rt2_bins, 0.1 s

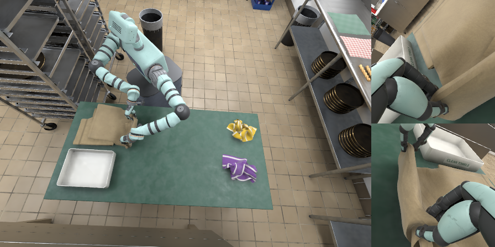R 348 261 67, -3 27 -96, 99 11 0, 4, tips 15 26 105, 18 44 106, 3 40 105. L 471 390 67, 0 0 -100, -80 60 0, 4, tips 12 -27 105, 16 -44 106, 3 -43 106. Base. Camera 458 872 1147, -32 -29 -90, -77 64 7

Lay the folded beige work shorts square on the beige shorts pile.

0 128 128 128 128 128 128 166 128 114 129 127 139 129 128 139 129 128 128 128 128 128 128 168 128 142 129 128 116 128 128 115 128 128 128 128
